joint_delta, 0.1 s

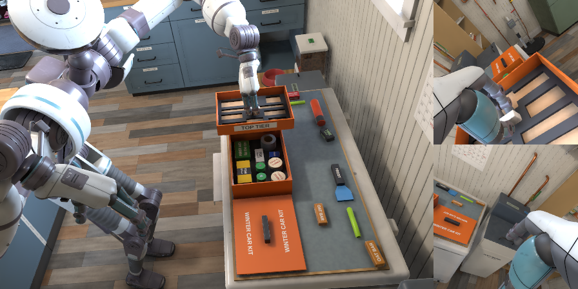R joints 16 76 63 129 91 -107 27, 427 -503 418, 0 -1 -100, 100 0 0, 119, tips 21 -14 152, 30 130 154, 6 130 155. L joints 140 61 -117 119 110 -42 -32, 626 163 179, 12 -1 -99, -22 98 -3, 8, tips 22 -43 153, 34 -71 154, 9 -71 154. Torso joints 438. Base. Camera 801 -865 1018, -22 69 -69, 97 19 -13

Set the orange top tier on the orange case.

R502501502499502499500500t500500500i500500500 L547480451530389547689492t503476491i497512495m499511495 T498 B500500500
